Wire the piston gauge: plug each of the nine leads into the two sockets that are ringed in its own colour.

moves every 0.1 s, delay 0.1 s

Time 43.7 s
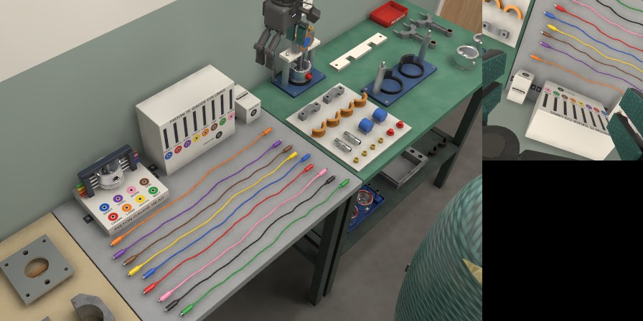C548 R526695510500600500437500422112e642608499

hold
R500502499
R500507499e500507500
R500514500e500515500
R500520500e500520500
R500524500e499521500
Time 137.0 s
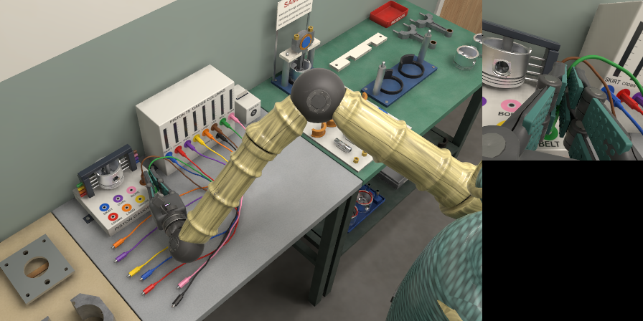C548 R442772473454500589589496546005e542684459

R500510500
R500510500
R501510500
hold
hold
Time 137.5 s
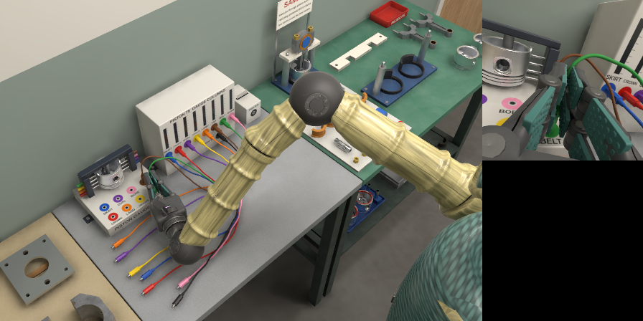C548 R442773473454499589589497546005e541685458

R500505500
R500502500498500498514
R500501500
Re501501504
hold
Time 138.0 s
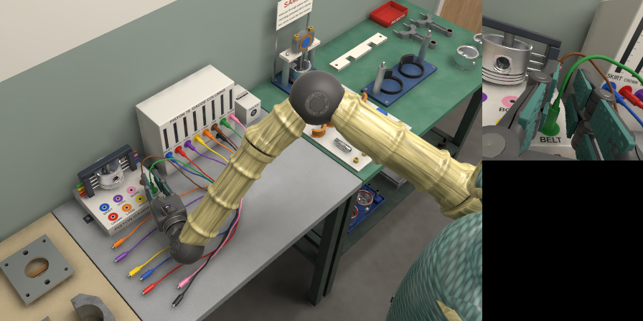C548 R442773473454501589588496546020e541684459

R501499499
R503498495
R506497489499500500500
R511494480496500500500e505491500
R515491473489501499500e511485507
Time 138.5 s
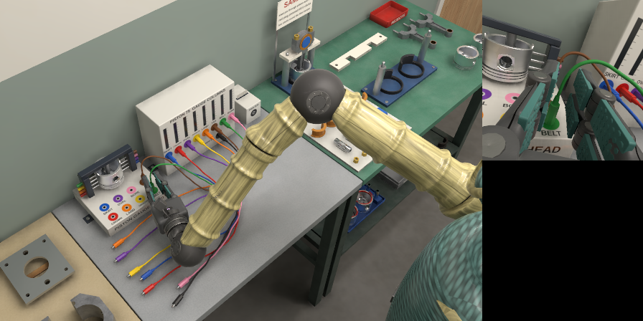C548 R444772468453503588588498547020e542682459

R517491471474503497500e521483527
R518492470461504496500e530488548
R517493472455507496500e532498556
R515494474453510495500e529510555
R514495473454513495500e523520550
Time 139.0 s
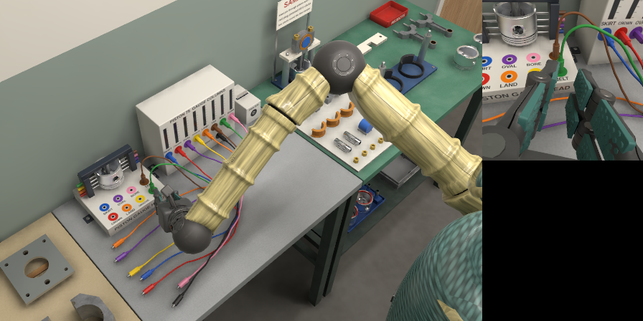C548 R453767451464562570593520530020e557679481

R515496473455517494500e517527544
R516496471457522493500e511530535
R518497468460526493500e507531528
R521499461466532493500e502528519
R524502457472536493500e499521511
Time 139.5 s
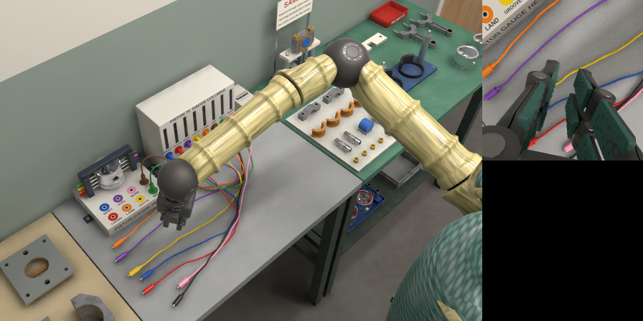C548 R463765434491598516595513471020e562693498

R524514456482535495500e497514504
R523525460490531497500e494510499
R515531473495519498500e493511498
R507530487498508499500e494513500
R502519496499503499500e497509501
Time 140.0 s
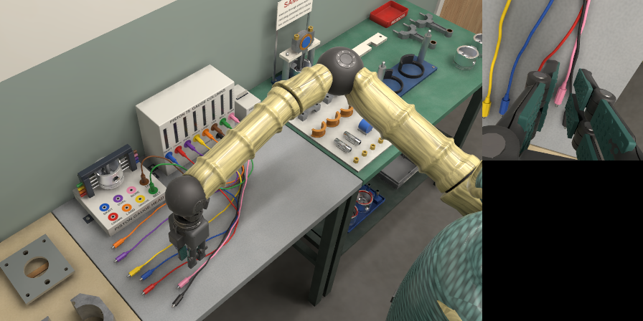C548 R472777417499600499573501431020e560699498

R501506499
hold
hold
R501507498500501500500
R502513496500503500500
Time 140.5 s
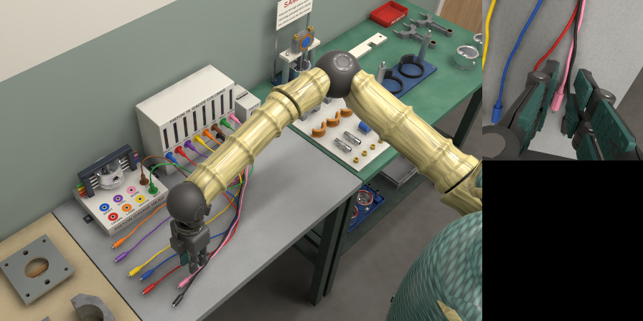C548 R472780416499600499572500430020e559700498

R502515496
R501515497500501499500e496508499
R500514499e496508499
R500512500e497507500
R500508500e498505500
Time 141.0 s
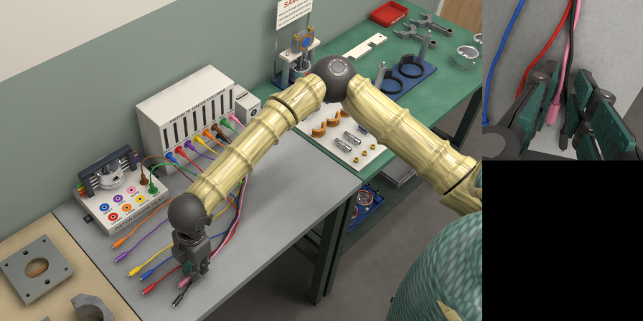C548 R473788415500600499570499429020e557704497

R500505499e499503500
Re500500500
R500501500
hold
R500500500500500500480
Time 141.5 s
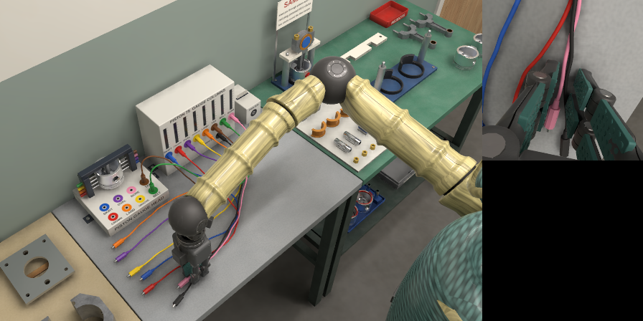C548 R473789415500600499570499429020e557704497

hold
hold
hold
hold
hold
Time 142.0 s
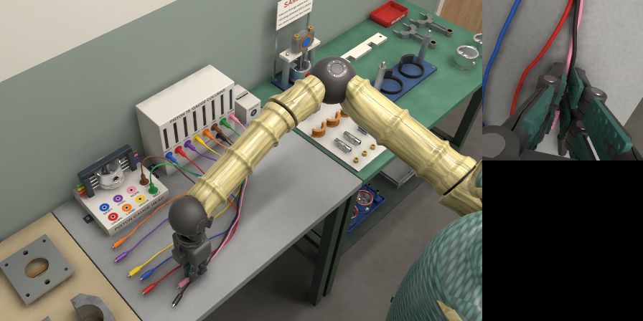C548 R473789415500600499570499429006e557704497

R498484502502499501500e501493498
R495466506504496501500e503482495
R489453514510489501500e502469487
R482450523517482501500e499463479
R474454532524477500500e496460470
